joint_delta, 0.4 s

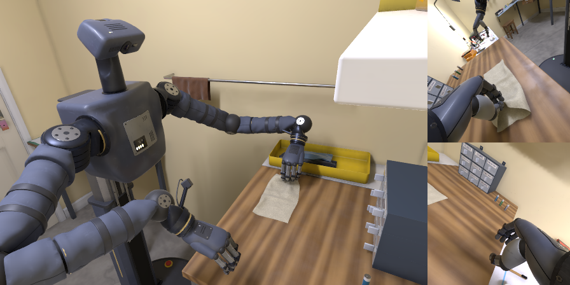R joints 66 64 -88 134 26 -63 84, 463 -178 215, 13 17 -98, 99 4 13, 34, tips 15 23 124, 21 71 125, 4 71 125, -12 72 121, -28 74 109. L joints 46 38 -29 66 89 -99 -80, 544 288 175, -7 -7 -99, 7 99 -8, 0, tips 15 -45 122, 21 -56 125, 4 -54 123, -12 -52 122, -27 -54 109. Torso joints 757. Base. Camera 670 -590 768, -40 81 -44, 91 41 -8

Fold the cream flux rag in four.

R500500500500500500500501t500500500i500500500m500500500r500500500l500500500 L499501501502501499501500t503481491i499515494m501504498r500500500l500499500 B500500500
